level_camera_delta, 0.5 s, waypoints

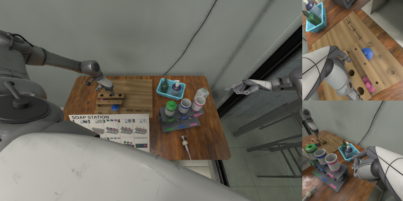R 453 546 355, -48 82 -32, -43 10 90, 0, tips 27 85 103, 30 114 134, 5 43 70, -11 40 63. L -336 721 510, -45 90 -1, -89 -45 -3, 74, tips 9 10 133, 16 -112 134, 7 -47 80, -10 -43 71. Base. Head 22 58. Camera 846, 0 85 53, 100 0 0

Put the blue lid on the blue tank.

R500500500t500500499i500504498m500500500r500500501 L501497499496520495484t502490501i500515502m500500500r500500499 B500500500
